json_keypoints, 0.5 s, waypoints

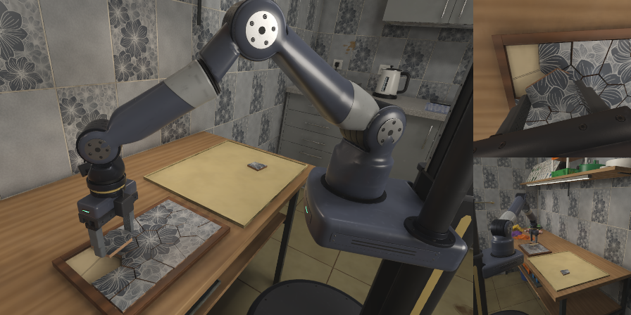R 586 261 65, 0 0 -100, -15 -99 0, 74. Base. Camera 277 659 479, 14 -90 -41, -98 -19 8
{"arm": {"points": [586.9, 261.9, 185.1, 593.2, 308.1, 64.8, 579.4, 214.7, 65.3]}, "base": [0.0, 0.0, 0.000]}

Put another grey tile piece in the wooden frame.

{"arm": {"points": [592.8, 300.2, 166.8, 609.5, 340.7, 46.7, 575.7, 258.8, 47.0]}}
